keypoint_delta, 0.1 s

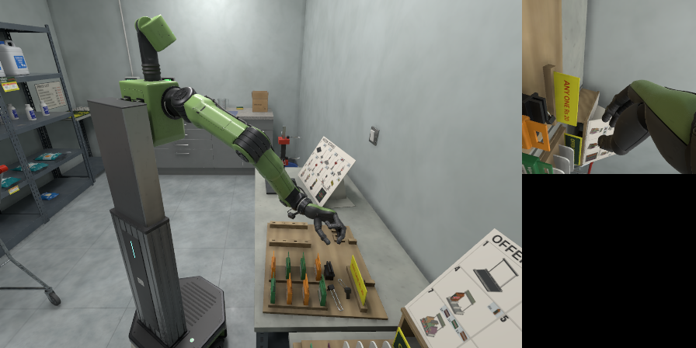R 246 558 699, 14 38 -92, 99 -10 11, 22, tips 15 29 124, 23 66 125, 7 65 125, -10 40 66. Base. Camera 1579, 0 42 91, 100 -1 0

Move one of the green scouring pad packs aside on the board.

R482511481472495499482493490t500500500m500500500r500500500 B500500500
